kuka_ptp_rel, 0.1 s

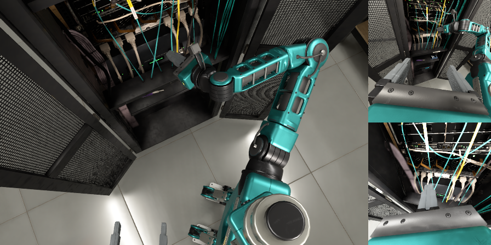R joints 25 105 6 138 -118 81 70, 404 -400 119, 80 -40 -45, -42 -91 7, 0. L joints 78 38 -16 128 -76 84 20, 309 72 204, 29 -87 -40, -95 -30 -2, 94. Torso joints 228. Camera 236 -17 928, 8 -24 -97, -95 -32 0

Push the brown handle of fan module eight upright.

R: PTP_REL {A1 -8.41, A2 3.12, A3 2.79, A4 -2.85, A5 -2.94, A6 -1.09, A7 6.27}
L: PTP_REL {A1 0.20, A2 -0.05, A3 -0.04, A4 -0.02, A5 0.03, A6 0.03, A7 0.13}
